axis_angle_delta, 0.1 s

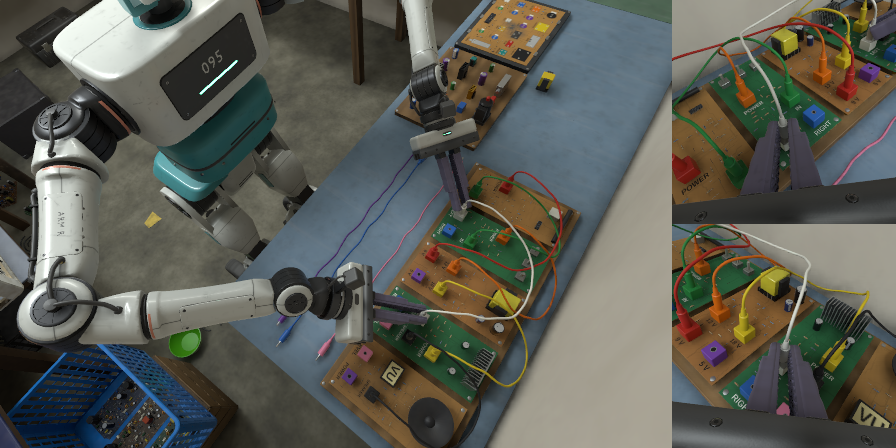R 663 -112 59, 68 46 -58, 56 -83 0, 10. L 619 147 59, 66 -48 -58, -58 -81 0, 10. Base. Camera 681 -287 745, -34 32 -89, 81 58 -10

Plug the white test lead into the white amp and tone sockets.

right position: 0.0 0.0 0.3; rotation: 0.37 -0.93 0.00 0.5; gripper: 2.5
left position: 0.0 0.0 0.4; rotation: -0.32 -0.75 -0.58 0.9; gripper: 2.5
base: 0.0 0.0 0.0
